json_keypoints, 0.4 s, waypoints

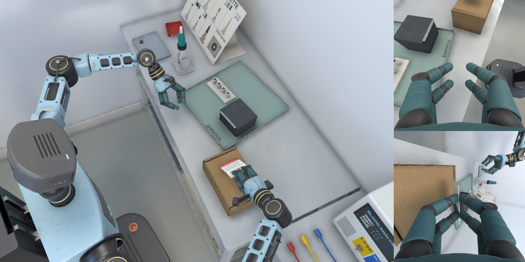R 553 -151 176, 13 86 -50, 7 49 87, 0, tips 19 -7 130, 19 6 131, -19 6 131, -19 -6 131. L 543 241 141, 17 -65 -74, -97 -23 -3, 22, tips 19 19 131, 19 -19 131, -19 -19 131, -19 19 131. Base. Camera 191 -422 1174, 29 43 -86, 83 -56 0
{"right": {"points": [537.1, -254.0, 235.4, 552.1, -156.1, 166.9, 553.6, -146.2, 184.2], "thumb": [18.6, -7.1, 129.9], "index": [18.6, 5.5, 130.9], "middle": [-18.6, 6.2, 131.1], "ring": [-18.6, -6.1, 130.6]}, "left": {"points": [522.6, 319.3, 229.9, 523.0, 236.1, 140.9, 564.0, 245.8, 142.0], "thumb": [18.7, 19.4, 131.3], "index": [18.6, -19.0, 131.2], "middle": [-18.6, -19.1, 130.9], "ring": [-18.6, 19.4, 131.0]}, "base": [0.0, 0.0, 0.000]}

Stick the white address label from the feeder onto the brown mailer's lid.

{"right": {"points": [537.4, -253.6, 204.8, 549.4, -162.0, 127.5, 551.3, -150.6, 143.8], "thumb": [18.6, -4.5, 129.0], "index": [18.6, -2.0, 127.3], "middle": [-18.6, -2.8, 126.1], "ring": [-18.6, 0.9, 127.6]}, "left": {"points": [527.9, 253.1, 229.8, 528.3, 169.9, 140.8, 569.3, 179.6, 141.9], "thumb": [18.7, 19.6, 130.8], "index": [18.6, -18.9, 131.2], "middle": [-18.6, -18.7, 131.0], "ring": [-18.6, 19.8, 131.1]}, "base": [0.1, 0.1, 0.000]}
